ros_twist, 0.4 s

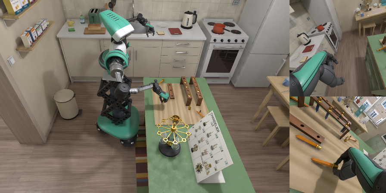R 455 -294 68, -1 -1 -100, 100 -1 -1, 4, tips 15 32 124, 16 56 125, 7 45 64, -10 43 57, -22 41 52. L 329 401 378, 13 -23 -96, -86 -50 0, 32, tips 15 -14 124, 15 -80 125, 7 -44 74, -10 -40 66, -21 -39 59. Base. Camera 243 -1546 1278, 2 73 -68, 100 1 4

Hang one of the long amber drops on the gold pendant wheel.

right_twist: {linear: {x: 0.000, y: 0.045, z: 0.054}, angular: {x: -0.70, y: 0.00, z: 0.00}}
right_gripper: {position: 0.000}
right_thumb: {thumb_x: 0.000, thumb_y: 0.012, thumb_z: -0.003}
right_index: {index_x: 0.000, index_y: -0.009, index_z: -0.005}
right_middle: {middle_x: 0.000, middle_y: 0.000, middle_z: -0.002}
right_ring: {ring_x: 0.000, ring_y: 0.000, ring_z: 0.000}
right_little: {little_x: -0.002, little_y: 0.002, little_z: -0.004}
left_twist: {linear: {x: 0.000, y: 0.000, z: 0.000}, angular: {x: 0.00, y: 0.00, z: 0.00}}
left_gripper: {position: 0.032}
left_thumb: {thumb_x: 0.000, thumb_y: 0.000, thumb_z: 0.000}
left_index: {index_x: 0.000, index_y: 0.000, index_z: 0.000}
left_middle: {middle_x: 0.000, middle_y: 0.000, middle_z: 0.000}
left_ring: {ring_x: 0.000, ring_y: 0.000, ring_z: 0.000}
left_little: {little_x: 0.000, little_y: 0.000, little_z: 0.000}
cmd_vel: {linear: {x: 0.000, y: 0.000}, angular: {z: 0.000}}
